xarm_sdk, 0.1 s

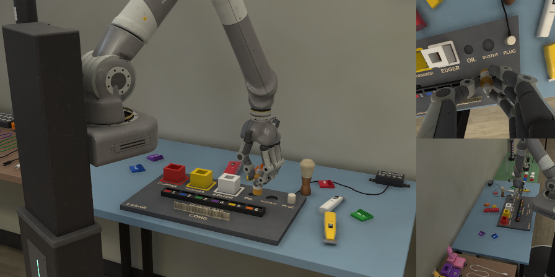R 469 -135 120, 0 0 -100, 18 -98 0, 23, tips 0 -23 175, 30 14 177, 0 24 179, -30 16 177. Base. Camera -548 -1114 732, 61 72 -33, 77 -64 0
arm.set_servo_cartesian([469.1, -135.4, 119.9, -180.0, 0.1, 10.2])
arm.set_gripper_position(129)
arm.move_thumb(0.0, -22.5, 175.2)
arm.move_index(30.3, 14.0, 177.1)
arm.move_middle(0.0, 23.8, 178.6)
arm.move_ring(-30.3, 16.4, 176.8)
base.move(0.0, 0.0, 0.0)

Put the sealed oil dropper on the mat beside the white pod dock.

arm.set_servo_cartesian([470.6, -132.6, 123.8, -180.0, 0.1, 10.7])
arm.set_gripper_position(45)
arm.move_thumb(0.0, -17.7, 173.7)
arm.move_index(30.3, 14.5, 177.1)
arm.move_middle(0.0, 15.5, 176.2)
arm.move_ring(-30.3, 17.1, 176.7)
